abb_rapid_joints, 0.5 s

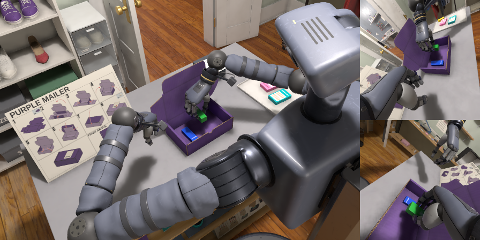R joints 54 17 -54 82 78 -79 -45, 520 17 109, -1 0 -100, -9 100 0, 21, tips 15 26 125, 21 62 126, 4 61 125, -13 61 121, -27 57 109. L joints 39 68 -39 121 76 -63 -1, 464 243 174, 0 0 -100, -71 70 0, 29, tips 15 -25 125, 21 -69 125, 4 -68 125, -12 -69 122, -28 -71 110. Torso joints 777. Base. Camera -218 448 988, 62 -29 -73, -50 -86 -8
T_ROB_R: MoveAbsJ [54.0,16.8,-54.4,82.3,77.8,-78.7,-45.1], vmax, fine, tool0;
T_ROB_R: g_MoveTo 20.9;
T_ROB_R: Set_thumb [15.4,25.7,124.5];
T_ROB_R: Set_index [21.3,61.9,126.0];
T_ROB_R: Set_middle [4.4,61.4,125.3];
T_ROB_R: Set_ring [-12.6,60.5,121.3];
T_ROB_R: Set_little [-27.4,57.5,109.5];
T_ROB_L: MoveAbsJ [38.7,67.9,-39.4,121.2,76.4,-63.1,-0.7], vmax, fine, tool0;
T_ROB_L: g_MoveTo 28.6;
T_ROB_L: Set_thumb [15.2,-25.0,124.5];
T_ROB_L: Set_index [21.0,-68.7,125.3];
T_ROB_L: Set_middle [4.3,-68.5,125.3];
T_ROB_L: Set_ring [-12.2,-69.4,122.0];
T_ROB_L: Set_little [-27.9,-71.1,109.7];
Set_torso [776.7];
Set_base [0.0,0.0,0.0];

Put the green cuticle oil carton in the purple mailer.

T_ROB_R: MoveAbsJ [50.6,9.9,-58.0,74.2,72.9,-72.0,-47.9], vmax, fine, tool0;
T_ROB_R: g_MoveTo 5.9;
T_ROB_R: Set_thumb [16.1,44.7,119.5];
T_ROB_R: Set_index [20.6,50.8,122.6];
T_ROB_R: Set_middle [4.7,56.7,124.1];
T_ROB_R: Set_ring [-12.4,58.4,120.5];
T_ROB_R: Set_little [-27.4,57.4,109.5];
T_ROB_L: MoveAbsJ [38.6,67.9,-39.3,121.3,76.4,-63.0,-0.8], vmax, fine, tool0;
T_ROB_L: g_MoveTo 28.7;
T_ROB_L: Set_thumb [15.4,-25.0,124.5];
T_ROB_L: Set_index [21.0,-68.6,125.3];
T_ROB_L: Set_middle [4.3,-68.3,125.3];
T_ROB_L: Set_ring [-12.2,-69.5,122.0];
Set_base [-0.1,0.0,0.0];
